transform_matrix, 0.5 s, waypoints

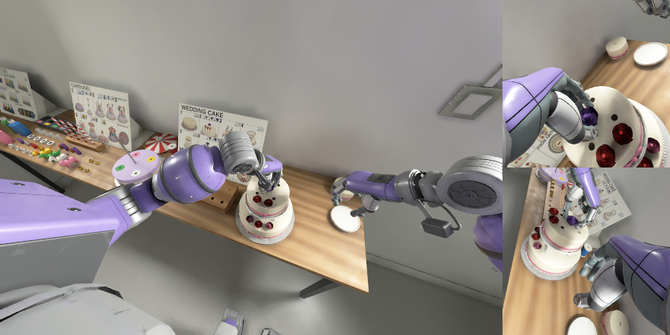R 386 -131 245, 0 1 -100, 50 86 0, 30, tips 15 24 125, 23 69 125, 6 70 125, -10 40 66. L 411 82 200, -3 -1 -100, -91 40 2, 28, tips 15 -24 124, 24 -67 125, 6 -67 125, -10 -42 57. Base. Head 20 48. Camera 99 27 636, 63 23 -74, 34 -94 0
right matrix: -0.863 0.505 0.000 0.386 0.505 0.863 0.006 -0.131 0.003 0.005 -1.000 0.245; gripper: 0.030; thumb: 0.015 0.024 0.125; index: 0.023 0.069 0.125; middle: 0.006 0.070 0.125; ring: -0.010 0.040 0.066
left matrix: -0.404 -0.915 -0.028 0.411 -0.915 0.404 -0.010 0.082 0.020 0.022 -1.000 0.200; gripper: 0.028; thumb: 0.015 -0.024 0.124; index: 0.024 -0.067 0.125; middle: 0.006 -0.067 0.125; ring: -0.010 -0.042 0.057
base: 0.000 0.000 0.000
head: 0.351 0.839

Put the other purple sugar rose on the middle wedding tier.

left matrix: -0.404 -0.915 -0.028 0.411 -0.915 0.404 -0.010 0.082 0.021 0.022 -1.000 0.200; gripper: 0.038; thumb: 0.015 -0.018 0.125; index: 0.024 -0.074 0.126; middle: 0.006 -0.074 0.126; ring: -0.010 -0.042 0.058
